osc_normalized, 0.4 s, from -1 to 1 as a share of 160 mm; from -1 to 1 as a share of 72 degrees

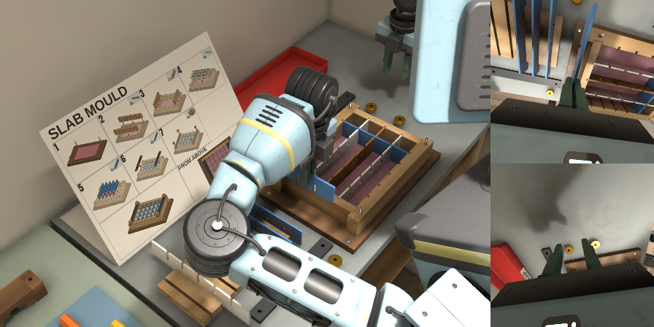R 587 -319 99, -1 1 -100, -99 -14 0, 36. L 465 104 125, 0 0 -100, 14 -99 1, 3. Base. Camera -92 717 971, 55 -46 -70, -66 -75 -2

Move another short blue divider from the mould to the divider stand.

[0.000, 0.000, 0.000, 0.000, 0.000, 0.000, 0.35, 0.003, 0.570, -0.003, 0.000, 0.000, 0.000, 0.99, 0.000, 0.000, 0.000]
